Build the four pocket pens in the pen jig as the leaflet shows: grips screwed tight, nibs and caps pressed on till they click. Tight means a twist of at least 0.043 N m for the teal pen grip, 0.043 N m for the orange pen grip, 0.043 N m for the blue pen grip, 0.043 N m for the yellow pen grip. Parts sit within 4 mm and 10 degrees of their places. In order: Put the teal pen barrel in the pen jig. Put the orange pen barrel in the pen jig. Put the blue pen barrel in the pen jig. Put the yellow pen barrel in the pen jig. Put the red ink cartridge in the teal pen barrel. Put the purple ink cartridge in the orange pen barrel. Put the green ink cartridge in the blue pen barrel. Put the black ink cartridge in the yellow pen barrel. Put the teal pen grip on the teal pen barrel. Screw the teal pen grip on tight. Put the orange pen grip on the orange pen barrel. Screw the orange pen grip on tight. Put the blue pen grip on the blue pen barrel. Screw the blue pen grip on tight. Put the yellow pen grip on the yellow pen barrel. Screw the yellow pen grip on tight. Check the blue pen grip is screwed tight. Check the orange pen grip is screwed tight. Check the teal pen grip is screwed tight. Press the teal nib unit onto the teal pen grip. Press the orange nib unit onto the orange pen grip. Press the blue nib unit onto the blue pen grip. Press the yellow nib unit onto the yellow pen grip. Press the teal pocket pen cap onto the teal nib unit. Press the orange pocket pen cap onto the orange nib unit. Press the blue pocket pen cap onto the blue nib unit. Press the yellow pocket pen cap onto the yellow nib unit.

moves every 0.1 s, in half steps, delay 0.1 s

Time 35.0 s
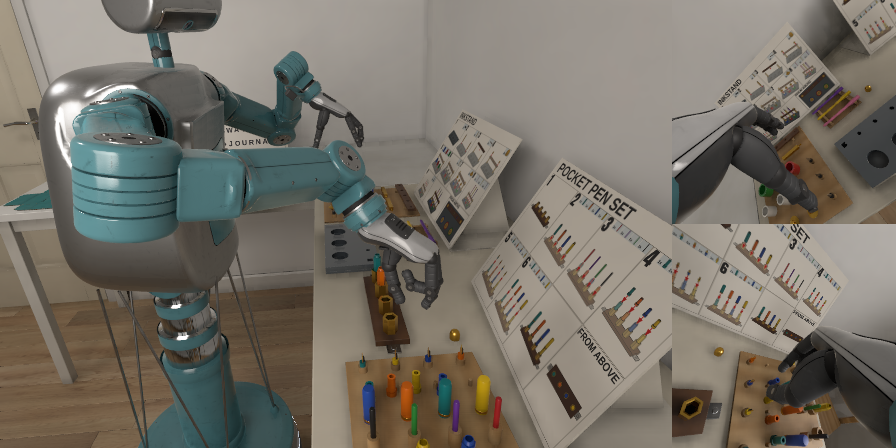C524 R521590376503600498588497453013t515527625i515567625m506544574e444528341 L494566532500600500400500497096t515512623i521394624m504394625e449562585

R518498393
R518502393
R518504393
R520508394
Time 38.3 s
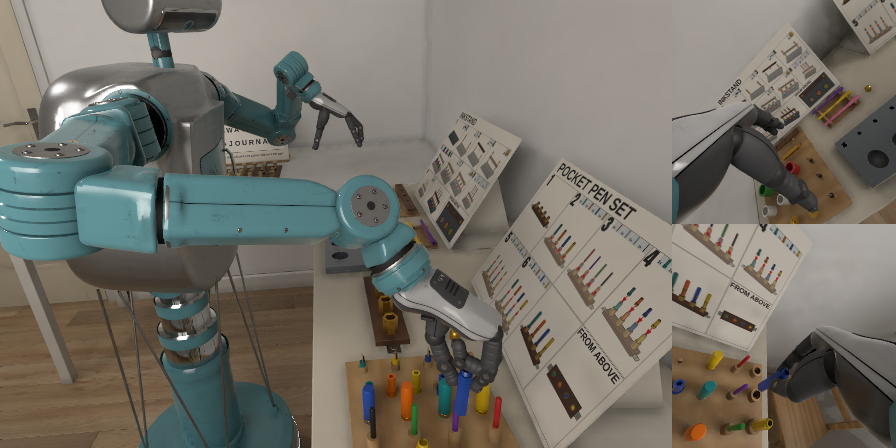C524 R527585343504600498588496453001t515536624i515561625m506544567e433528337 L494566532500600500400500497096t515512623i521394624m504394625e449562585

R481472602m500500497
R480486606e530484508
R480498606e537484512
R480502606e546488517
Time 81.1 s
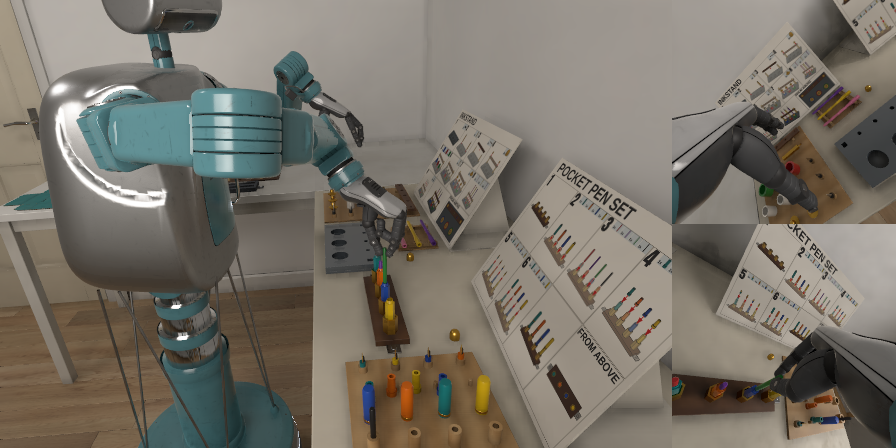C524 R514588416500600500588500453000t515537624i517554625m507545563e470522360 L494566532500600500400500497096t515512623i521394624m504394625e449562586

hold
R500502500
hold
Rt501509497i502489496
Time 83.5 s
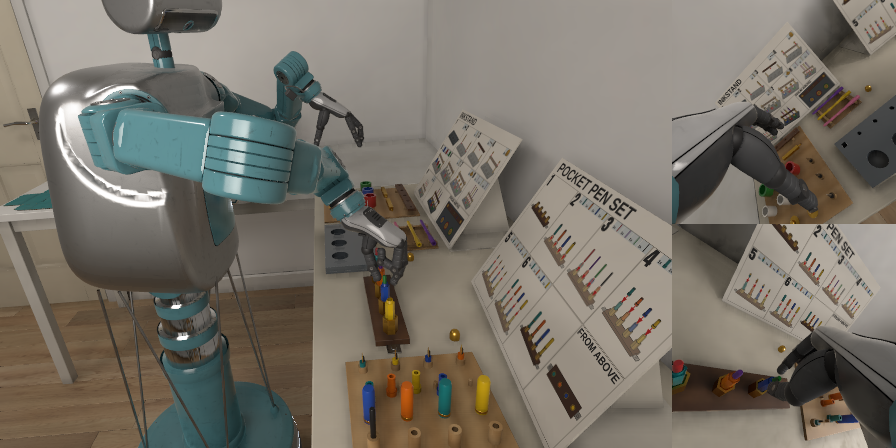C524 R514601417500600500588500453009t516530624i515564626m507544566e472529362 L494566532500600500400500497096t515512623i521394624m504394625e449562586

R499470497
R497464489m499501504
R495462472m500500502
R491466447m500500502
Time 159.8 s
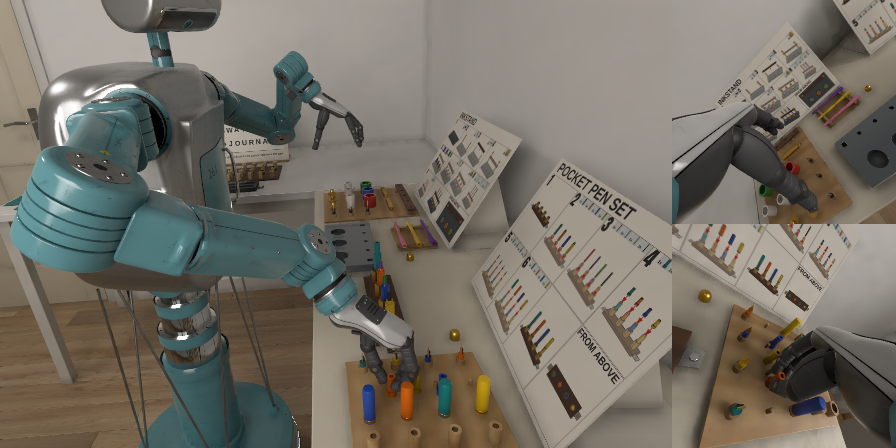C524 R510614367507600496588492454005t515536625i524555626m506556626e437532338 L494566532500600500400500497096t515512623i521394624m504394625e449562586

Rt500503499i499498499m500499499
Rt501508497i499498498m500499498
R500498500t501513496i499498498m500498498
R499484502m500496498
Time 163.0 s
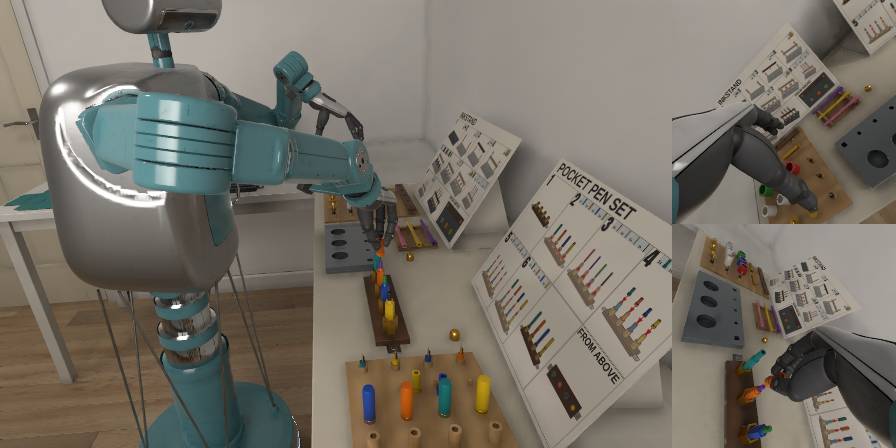C524 R513590431505600507561491579002t515538624i524555625m507556625e459521350 L494566532500600500400500497096t515512623i521394624m504394625e449562585

hold
hold
R499504497496500500500
R499508497493500500500
R498510499
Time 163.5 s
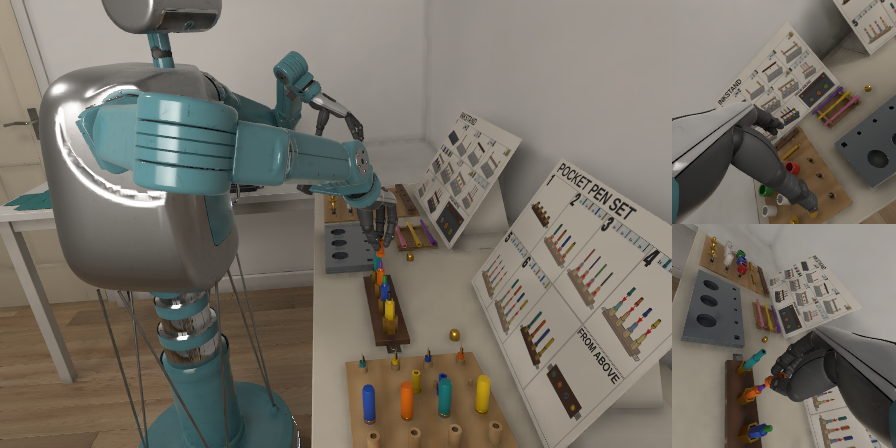C524 R512591430505600505561493579002t515538624i524555625m507556625e460521351 L494566532500600500400500497096t515512623i521394624m504394625e449562585

R500510500
R500508500
R500508500
R500510500
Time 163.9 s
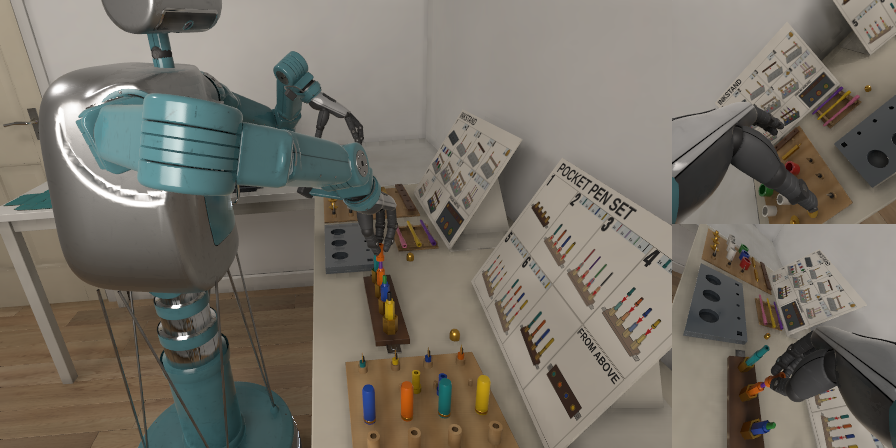C524 R512593430505600504561494579002t515538624i524555625m507556625e460522351 L494566532500600500400500497096t515512623i521394624m504394625e449562585

R500510500
R500510500498500499500
R500510500t501508498m499495498
R499510502
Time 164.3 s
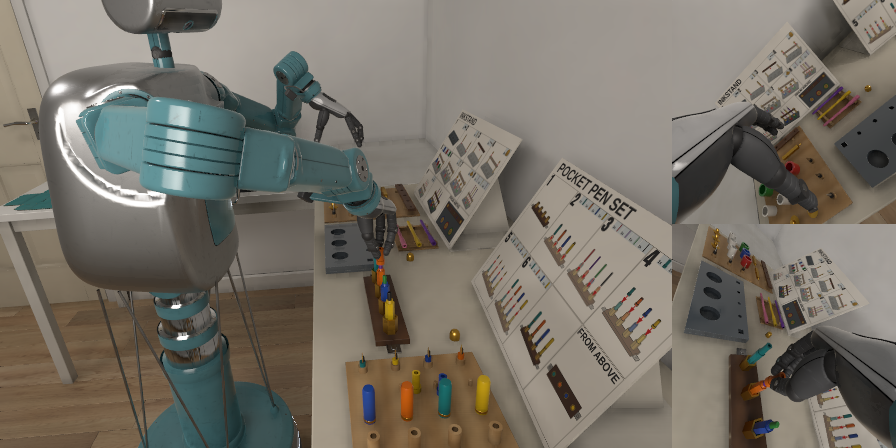C524 R512595430505600503561494579002t515538624i524555625m507556625e461523351 L494566532500600500400500497096t515512623i521394624m504394625e449562585

R500508500
R500506500
R500506500
R500506500
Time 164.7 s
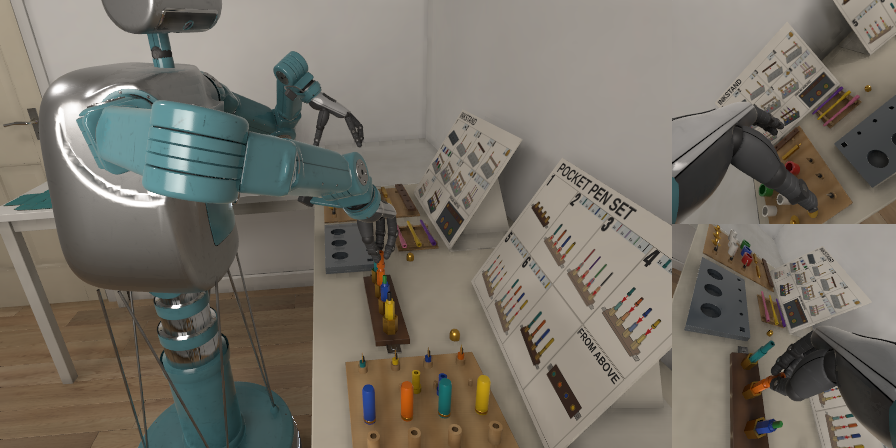C524 R512597430505600503561494579002t515538624i524554625m506555625e461524351 L494566532500600500400500497096t515512623i521394624m504394625e449562585

R500506500
R500506500
R500504500
hold
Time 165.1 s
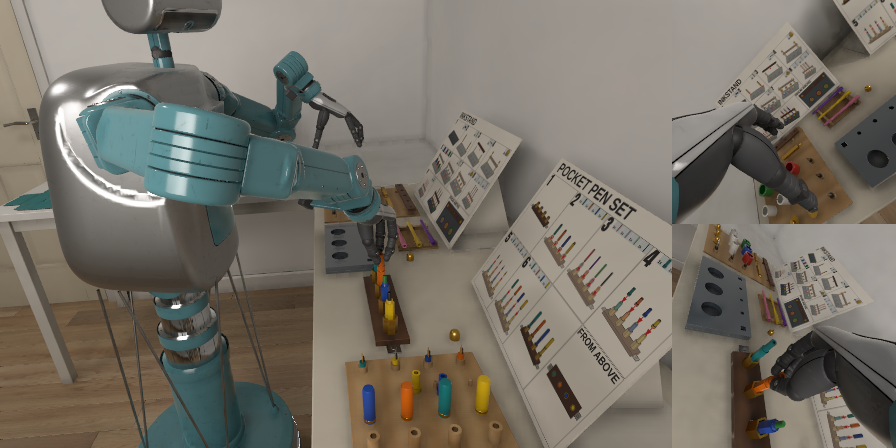C524 R512598430505600503561494579002t515538624i524554625m506555625e461525351 L494566532500600500400500497096t515512623i521394624m504394625e449562585

R500500500
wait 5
R498502499500526500500
R497502501499556502500t500509497i499496499
R501502503499580502500
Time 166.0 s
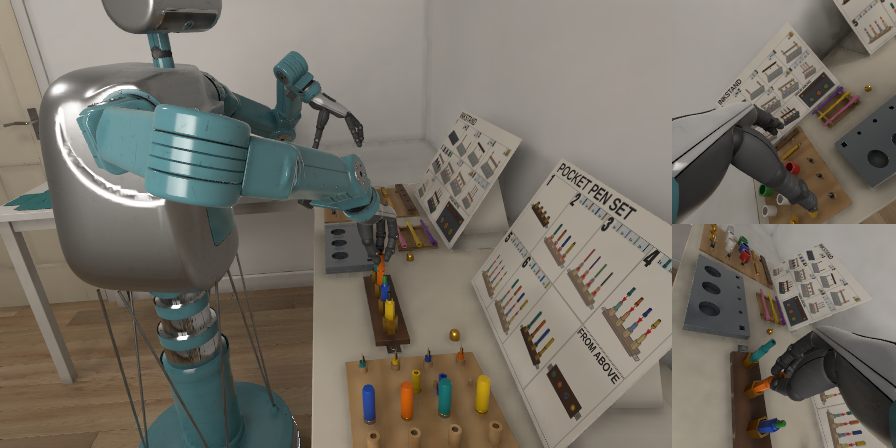C524 R512598430505600502571495570002t515538624i524554625m506555625e461527351 L494566532500600500400500497096t515512623i521394624m504394625e449562585

R502502504500598500500
R502502504501608498500
R502502504499608497500
R503502502498608499500
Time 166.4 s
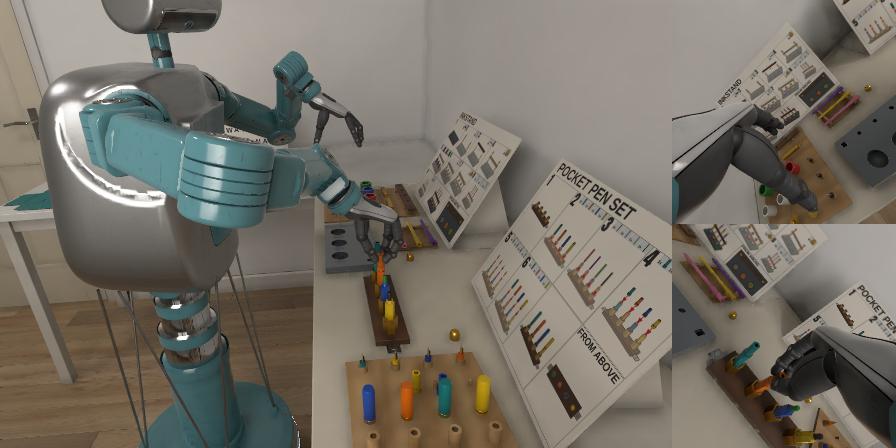C524 R512598431505600499600495505002t514538624i524554625m506556625e472535362 L494566532500600500400500497096t515512623i521394624m504394625e449562585

R502502501500608500500e561520598
R501502503497608501500e559488606
R502502501497608501500e552460606
R502502501497608501500e540450599
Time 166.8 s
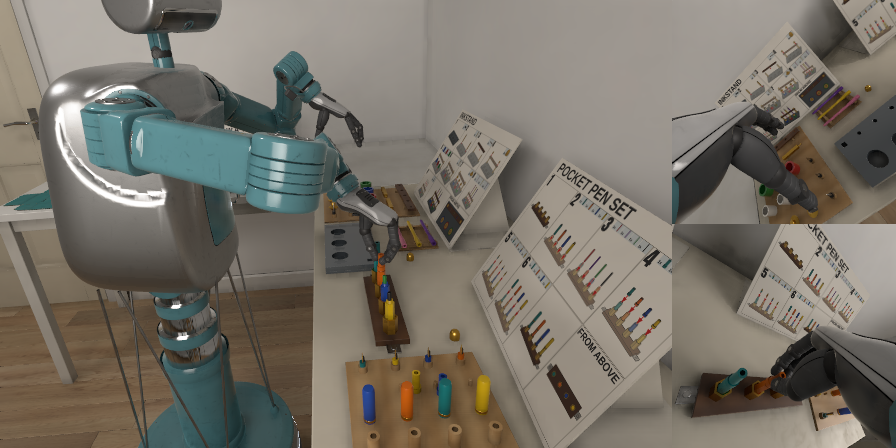C524 R513598431502600496573496432002t514538624i524554625m506556625e484533383 L494566532500600500400500497096t515512623i521394624m504394625e449562585

R503502499497606501500e527448589
R504502498497606501500e518450582
R504500498499608502500e510460570
R503500499500608500500
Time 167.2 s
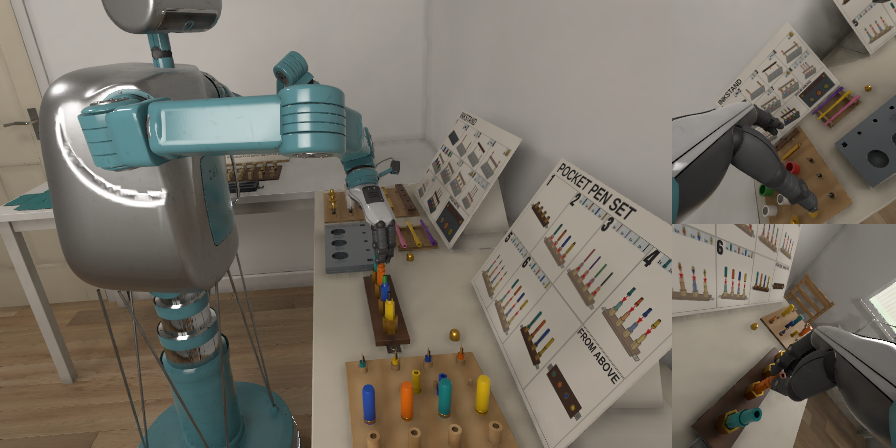C524 R513598431498600495502495400002t514538624i524554625m506556625e488523400 L494566532500600500400500497096t515512623i521394624m504394625e449562585

R503502499500606500500e503520523
R502502497500604500500
R502502497500604500500
R500502496502606501500e499512486
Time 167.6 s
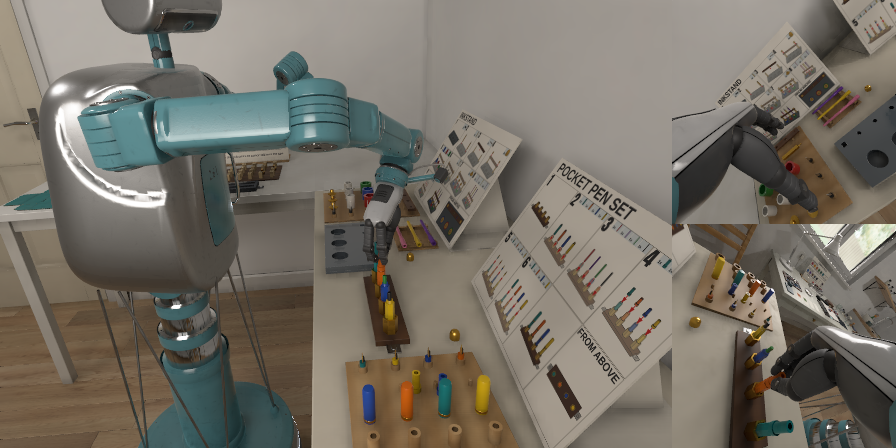C524 R514598431495600498430495429002t514538624i524554625m506556625e489528402 L494566532500600500400500497096t515512623i521394624m504394625e449562585

R499502495502606501500
R500502496500604500500
R499502497500604500500
R498502496500606500500
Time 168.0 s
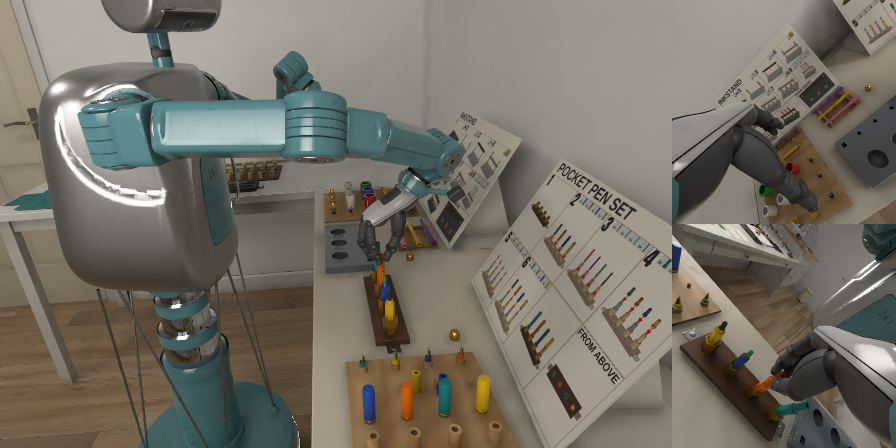C524 R513598430495600502400495501002t514538624i524554625m506556625e487530392 L494566532500600500400500497096t515512623i521394624m504394625e449562585

R498502496502606501500
R498502496502606501500
R497502498500606500500
R495502497501606498500t502508497i499495498m500494497
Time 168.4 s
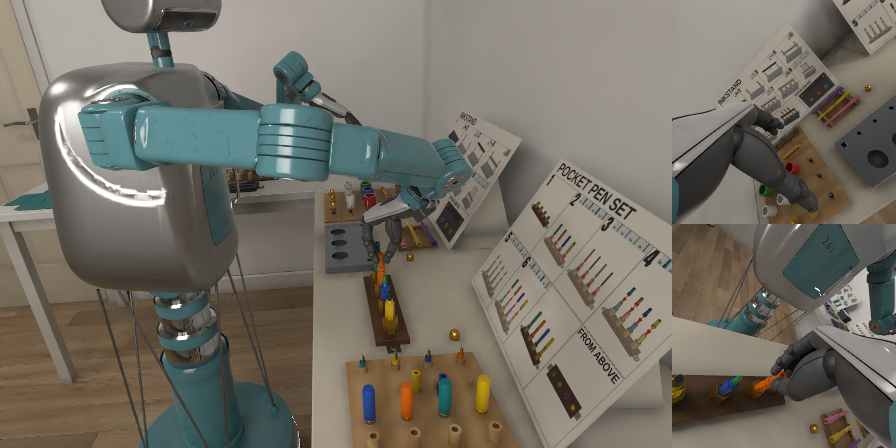C524 R513598430497600505431494572002t514538624i524554625m506556625e479529372 L494566532500600500400500497096t515512623i521394624m504394625e449562586

R495502497501606498500t502506498i499497499m500496498
R496502500501602498500t501502500i500499500m500499500e443466430
R497502501501596498500t499500500i500501500m500501500
R497502501501582498500t500499500i500501500m500502500e468450472
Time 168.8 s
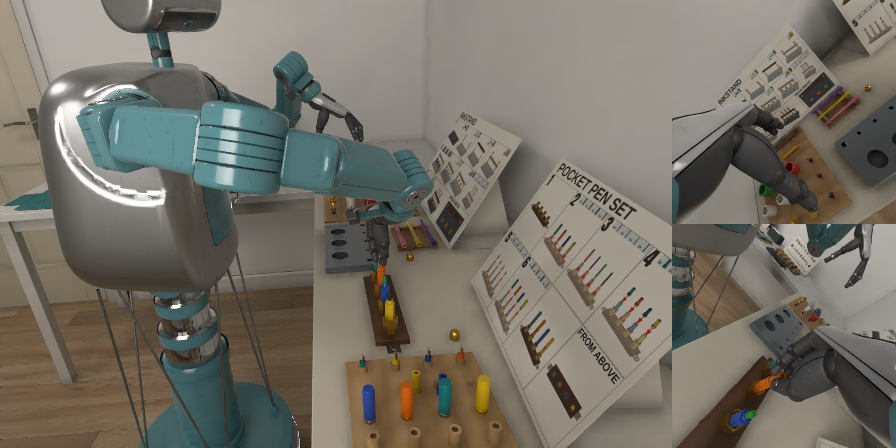C524 R513598430502600504502496600003t514537624i524555626m506556625e467522357 L494566532500600500400500497096t515512623i521394624m504394625e449562585

R496502502501564498500t500498500i500502500m500502500
R496500502503544499500t500497500i500503500m500502500e500442516
R496498502503522499500t500494500i500508500m500505500
R499500502500496500500t501495500i499508500m500506500
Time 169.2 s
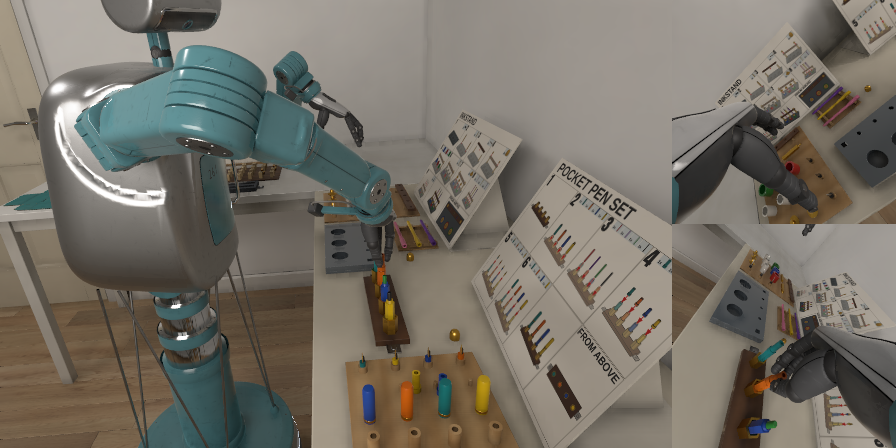C524 R513598430505600504543494590009t514535624i524558626m506559625e466511359 L494566532500600500400500497096t515512623i521394624m504394625e448562586

R500500500500470500500i499505500m500504500
R501500498500450500500t501498500
R502500497500430500500
R503500499502414501500m501500500
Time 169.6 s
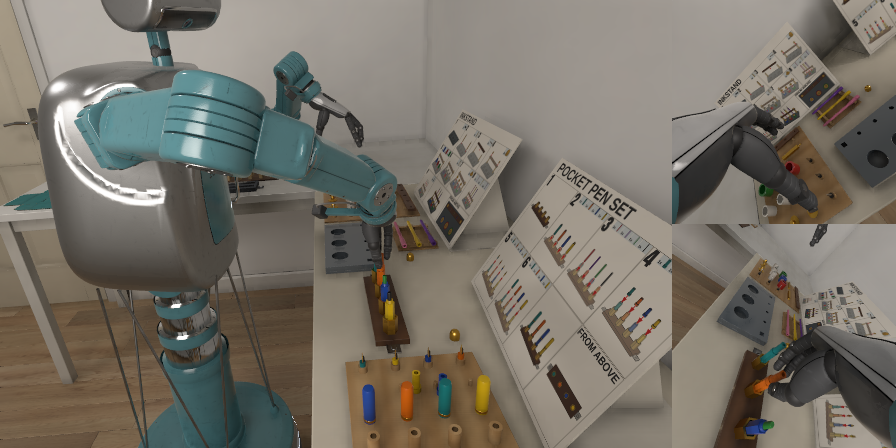C524 R513598430503600504518495598019t515530624i523564626m506564625e466524356 L494566532500600500400500497096t515512623i521394624m504394625e448562586

R502500501502404501500
R502500501500396500500
R502500504500394500500
R502500504500394500500
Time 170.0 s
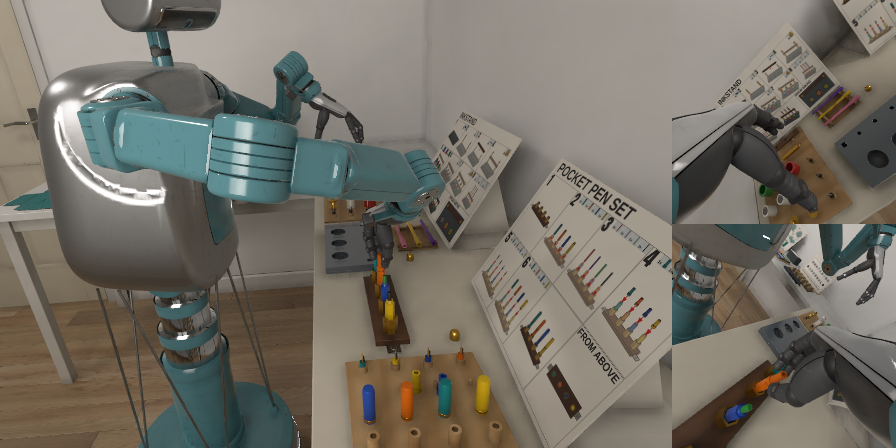C524 R513598430499600507448494585019t515530624i523564626m507564625e478531370 L494566532500600500400500497096t515512623i521394624m504394625e448562586

R503500502498392499500e552502606
R503500502497392498500
R503500502497392498500
R502500501497394498500e520488585
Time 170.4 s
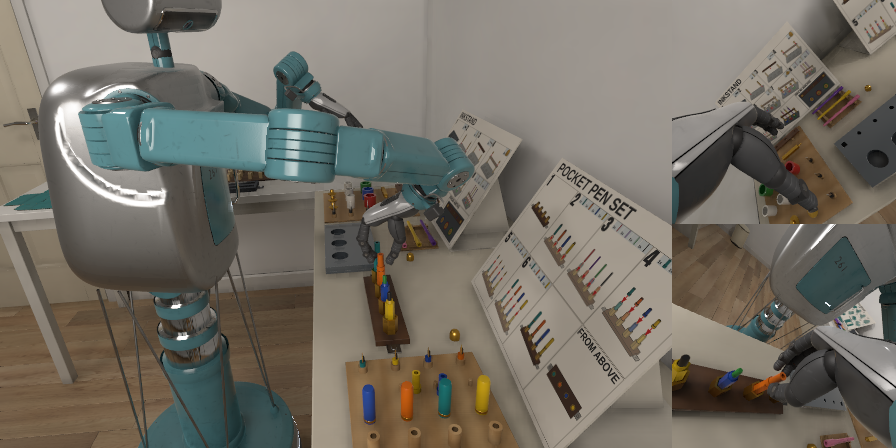C524 R513598431494600505403493522019t515530624i523564626m507564625e487532391 L494566532500600500400500497096t515512623i521394624m504394625e449562585

R502500501497394498500
R502500501495392497500
R502500501495392497500
R502500501497392498500
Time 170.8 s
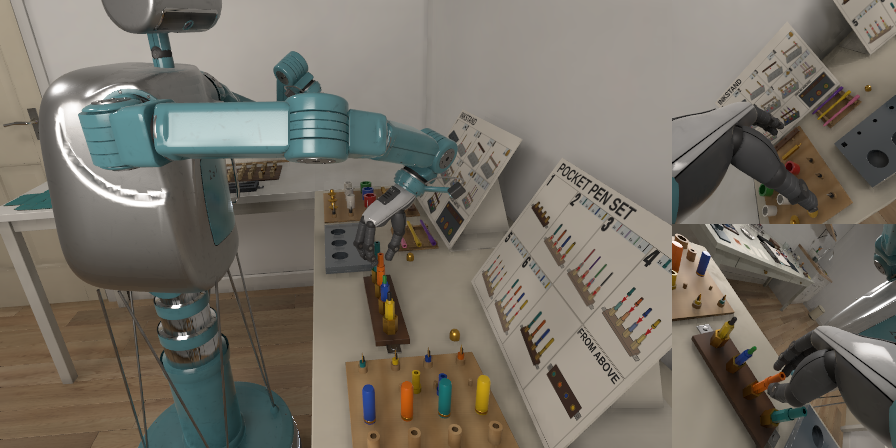C524 R513598431493600499416494446019t515530624i523564626m507564625e489528403 L494566532500600500400500497096t515512623i521394624m504394625e449562585

R500500500499394497500
R499500502499394497500e497458494
R499500502498394499500
R497500501500394500500
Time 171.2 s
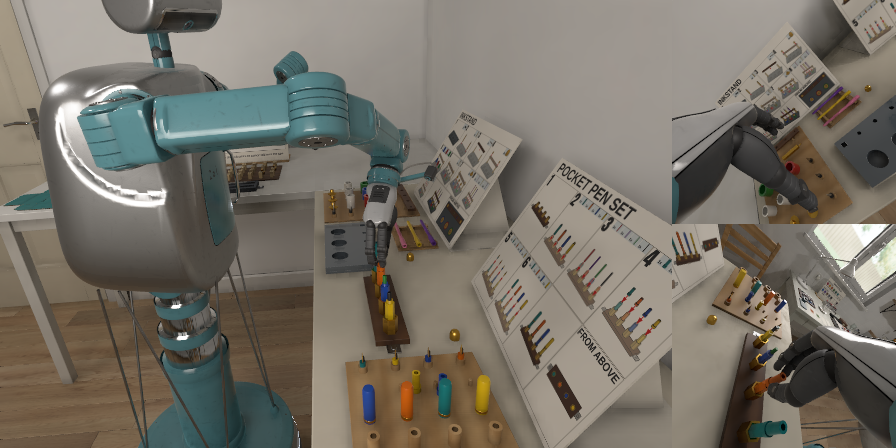C524 R513598431498600494481494402019t515530624i523564626m507564625e488520403 L494566532500600500400500497096t515512623i521394624m504394625e449562585

R498500499500396500500
R497500498500396500500e488472449
R497500501501396498500
R497498501501396498500
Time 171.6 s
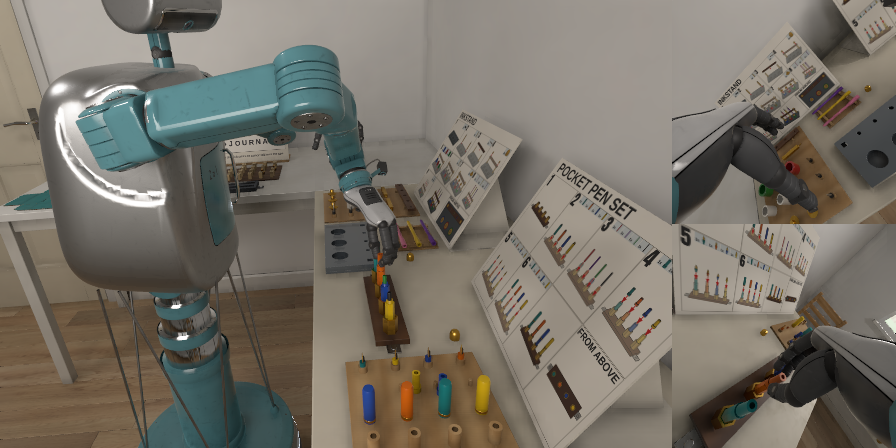C524 R513598431503600494557493418019t515530624i523564626m507564625e486514392 L494566532500600500400500497096t515512623i521394624m504394625e449562585

R497500498500394500500e469488410
R497500498502394501500e456518385
R498502499503394499500e439546366
R499500497503394499500i500498500m500499500e423558368
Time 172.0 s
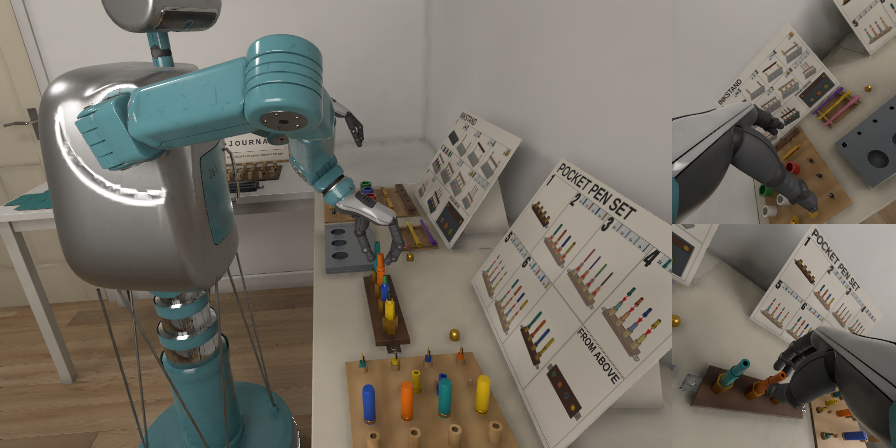C524 R512598431506600498598494484019t515530624i523564626m507564625e476516370 L494566532500600500400500497096t515512623i521394624m504394625e449562586

R501500494503396499500t500504500i500495500m500495500e417552388
R503502495503396499500i500495500
R504500493503410499500i500494500m500495500e466480471
R505498496503430499500t500503500i500494500m500495500e488470493
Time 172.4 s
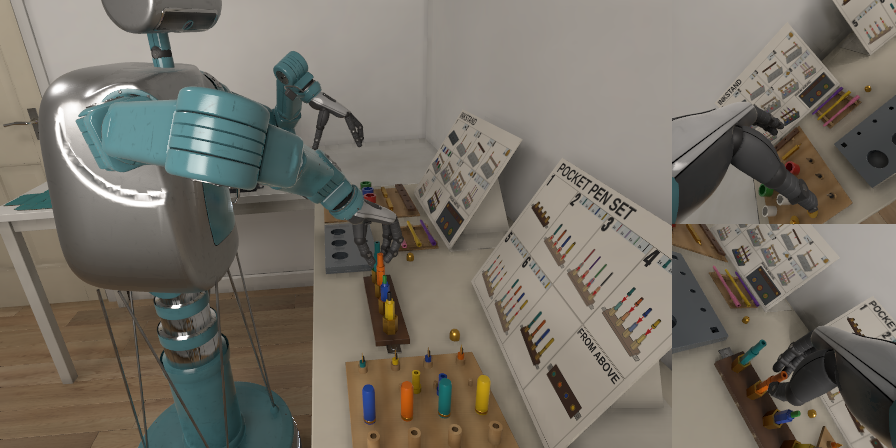C524 R512599431506600503581493558011t515533624i523559626m507560625e463520354 L494566532500600500400500497096t515512623i521394624m504394625e449562585

R505498499503452499500t500503500i500494500m500495500e501474505
R505498499503478499500t500503501i500494500m500499500
Rt500501499i500498499m499499499
Rt501506498i499497498m499497498
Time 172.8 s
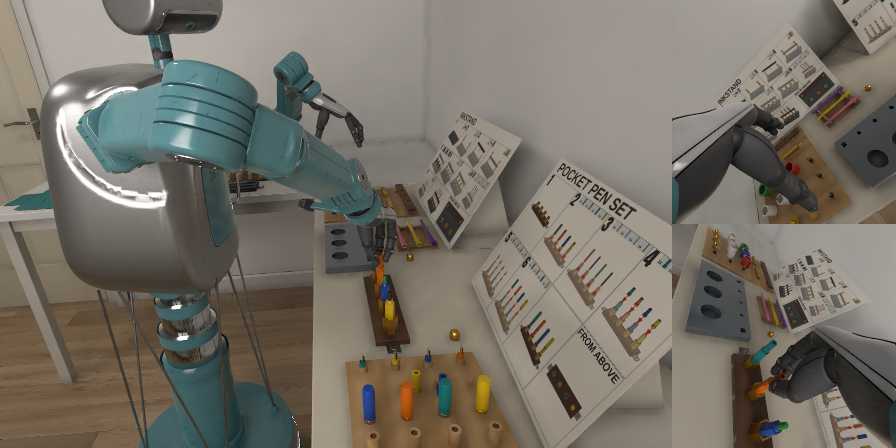C524 R512598431505600507561492579006t515534625i524554627m507557626e463516355 L494566532500600500400500497096t515512623i521394624m504394625e450562585

Rt501509497i499497498m499495498
Rt501505498i500498499m500498499
Rt500505498m500498499
R499502502500512500500t500505498i499497499m500497499
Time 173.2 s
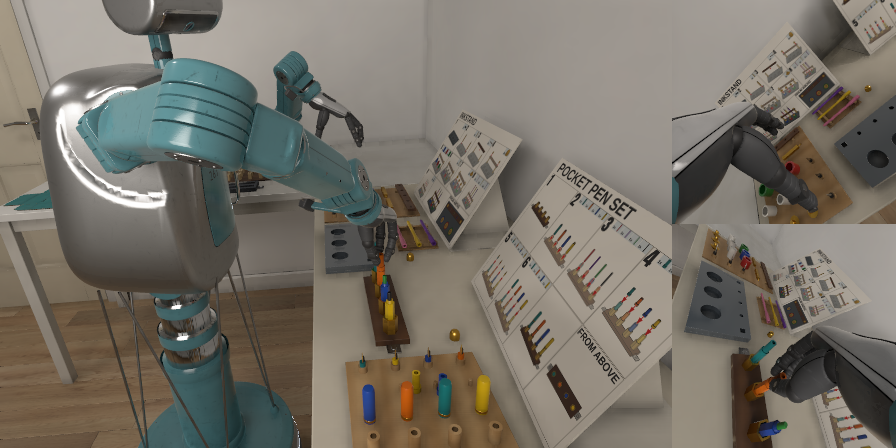C524 R512598430505600507561492578004t516536624i524554625m506556625e464516355 L494566532500600500400500497096t515512623i521394624m504394625e450562585

R499502502499536502500t500506499
R499500502497564501500
R500500500498588499500t501508498i499496498m500496498
R502500501501602498500t501509497m500495498
